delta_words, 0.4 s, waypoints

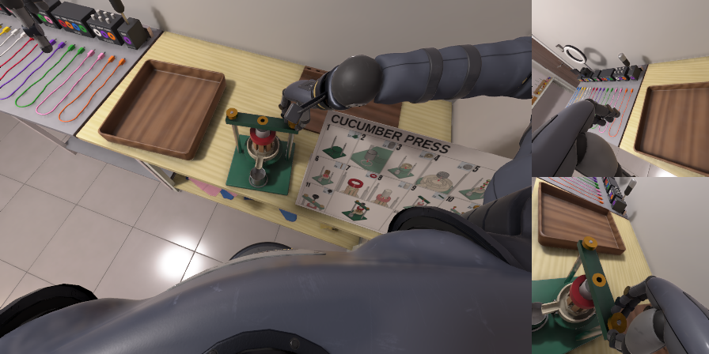R 69 444 349, 0 100 0, -54 0 84, 20, tips 15 28 124, 24 62 125, 6 64 125, -10 40 64, -21 39 58. L -367 224 375, 0 100 1, 46 1 -89, 96, tips 15 12 123, 21 -106 124, 4 -106 125, -13 -107 122, -28 -104 102. Base. Head -12 66. Camera 654, 0 91 41, 100 0 0

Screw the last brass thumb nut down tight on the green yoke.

R left 1 away 1 cw 18 close 16t504530489i497484495m499481492r500500496l501501497 L right 0 B500500500
